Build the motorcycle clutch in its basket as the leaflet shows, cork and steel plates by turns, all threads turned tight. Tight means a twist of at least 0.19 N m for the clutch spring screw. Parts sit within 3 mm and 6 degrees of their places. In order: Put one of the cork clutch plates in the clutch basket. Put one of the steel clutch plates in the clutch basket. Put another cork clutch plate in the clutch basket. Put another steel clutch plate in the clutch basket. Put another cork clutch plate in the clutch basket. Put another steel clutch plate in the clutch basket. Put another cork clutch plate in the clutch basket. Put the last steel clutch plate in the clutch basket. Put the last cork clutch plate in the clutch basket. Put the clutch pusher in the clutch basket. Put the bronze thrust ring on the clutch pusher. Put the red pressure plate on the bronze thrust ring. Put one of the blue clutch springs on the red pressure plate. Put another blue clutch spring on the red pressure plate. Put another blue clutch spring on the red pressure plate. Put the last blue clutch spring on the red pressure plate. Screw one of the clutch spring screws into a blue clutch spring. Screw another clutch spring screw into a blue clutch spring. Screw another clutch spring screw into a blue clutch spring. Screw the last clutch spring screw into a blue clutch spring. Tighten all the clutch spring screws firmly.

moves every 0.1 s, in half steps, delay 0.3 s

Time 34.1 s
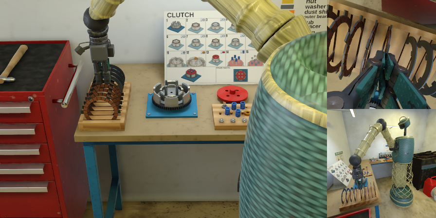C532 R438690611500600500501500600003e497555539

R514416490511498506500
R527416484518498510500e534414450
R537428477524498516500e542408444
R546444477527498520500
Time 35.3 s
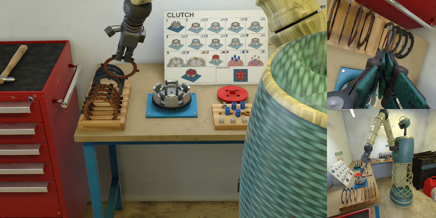C532 R461664604469586540499457590003e522519522

R558522492537502504500e447522482
R551520492536506499500
R546520494534510492500
R539520496533514490500
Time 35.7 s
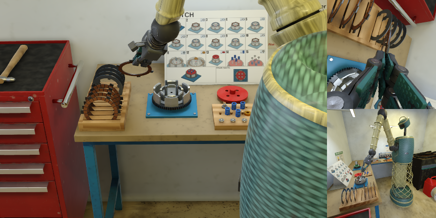C532 R475669603460571559501436577003e525518525

R529518495534518488500e370572423
R527518494532520487500e373582418
R527518494530520487500e382592418
R529522495532518487500
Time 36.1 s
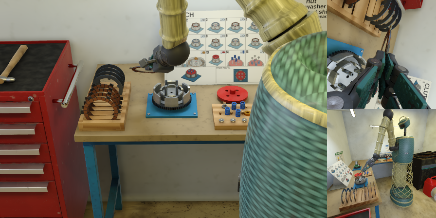C532 R485674601469555577502419559003e504527515

R533530496531520489500
R532538498528520490500
R531542502528520492500
R527538501525516496500
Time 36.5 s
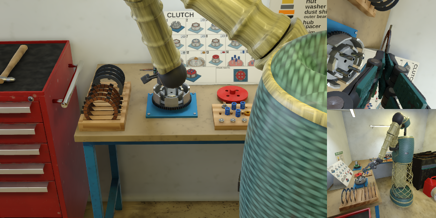C532 R492678600485538591501408538003e479546499

R520530498518512497500
R511520499509508499500
R506508500504504499500
R503502499
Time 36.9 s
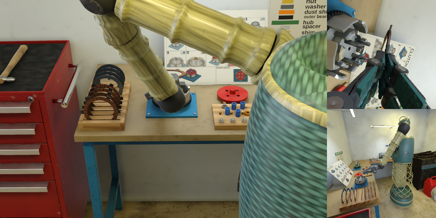C532 R498686600498520598500402520003e464571491

hold
hold
R497518497
R496536494500502500500
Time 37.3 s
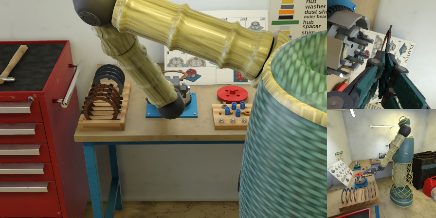C532 R500688600501517599500401517003e462577490

R497540497498502499500
R498534499e499522516
R500532500496500499500
R502528501496500501510
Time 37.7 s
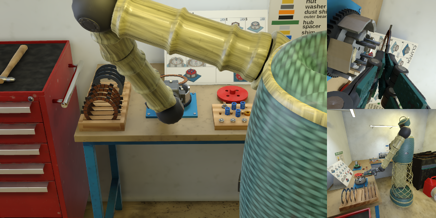C532 R499693600502517599500401517003e461581491

R501514498497500501504
R499500496
R499496485
R501496473
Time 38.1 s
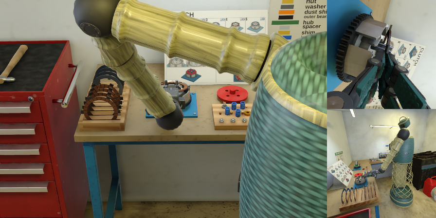C532 R499700600502520598500402520003e460585494

R501498466
R500500468
R499500483
R500500494
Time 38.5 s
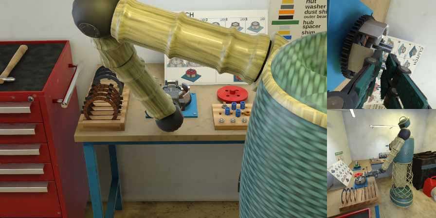C532 R499699596502519598500402519010e460585492

hold
R500500500
hold
hold
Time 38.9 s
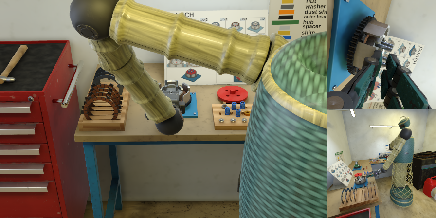C532 R499700593502520598500402520010e459584489

R491480497492500499508
R478460495481498500500
R467450497472496503500
R460454506466492506500
R452466518467486510500
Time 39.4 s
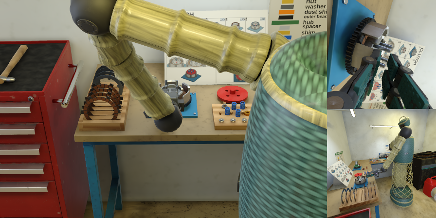C532 R497697593502524597500403524018e460581488

R449478527468482515500
R450484530470482515500e596404599
R450484530470482515500e606414607
R448484529468480515500e615426606
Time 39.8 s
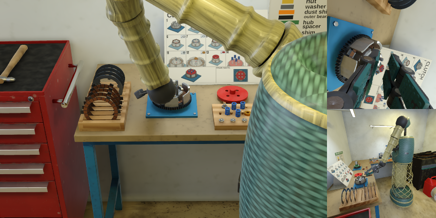C532 R488688595493546589502411546018e472556493

R446486530466480514500
R443486532465484511500
R440484535464488507500
R438484534463492503500
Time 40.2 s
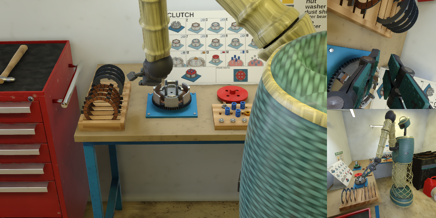C532 R476685601476563574503425566018e493537514

R438484534461496497500
R440486535463498492500
R442488534465502486500
R446490530466506482500
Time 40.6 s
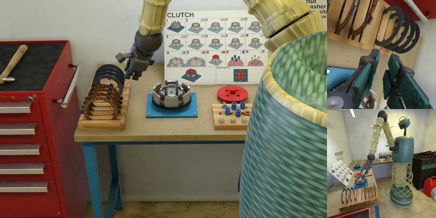C532 R463681609469579552500445584018e513530529

R447488527469506479500
R449488527471506480500
R451492526471508480500e442568508
R456502525471508480500
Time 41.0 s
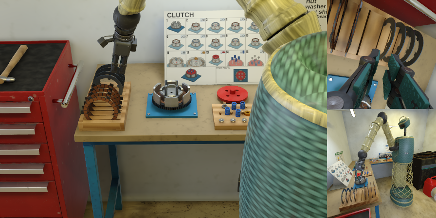C532 R451679617480593529498470595018e509535531

R460512520472506482500
R477528511480502489500
R494536504489500496500
R501522498
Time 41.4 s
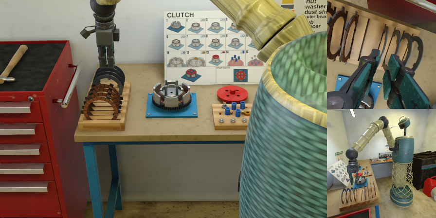C532 R440678623497600508500492600018e497549533

R499506496
hold
R501498498
hold
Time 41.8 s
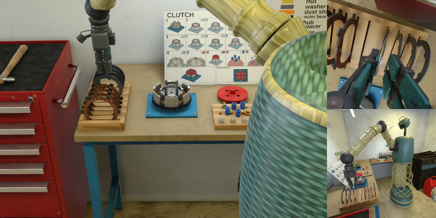C532 R438684624500600500500500600018e494560539

hold
hold
R501498498
hold
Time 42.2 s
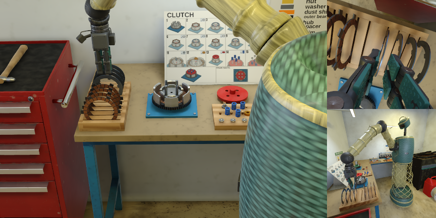C532 R438684624500600501500499600018e494560539

hold
R500514500
R503528499
R503532499
R503528499
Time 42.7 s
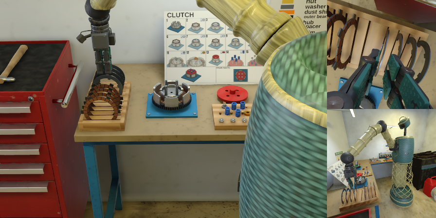C532 R438684624500600501500499600018e494560539

R501514498
R499502497500500500500
hold
R501498498500500500482
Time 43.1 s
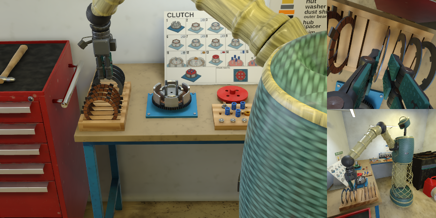C532 R439691624500600501500499600018e493564541

hold
hold
hold
hold
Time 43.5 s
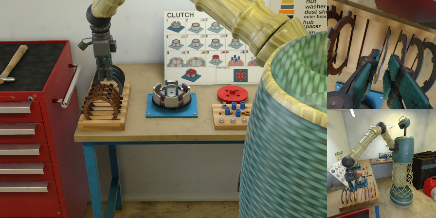C532 R439691624500600500500500600017e493564541

hold
R501484498
R499458497
R506430496503500503500e512452477
R518414489511498506500e522424465
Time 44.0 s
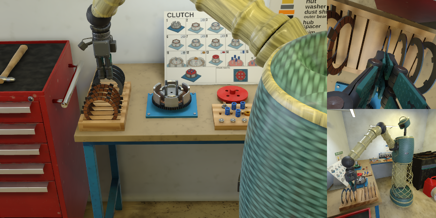C532 R439691624500600500500500600001e493564541

R531414483517496512500e538402456
R542426476524494516500e550392451
R551444475530494518500
R554456476530492518500
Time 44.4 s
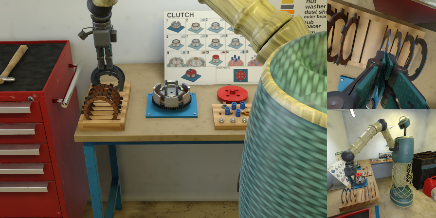C532 R440679623497600504500496600001e497553537

R558476477529490520500
R563498481529488520500
R567514482530488518500
R566520484530488518500
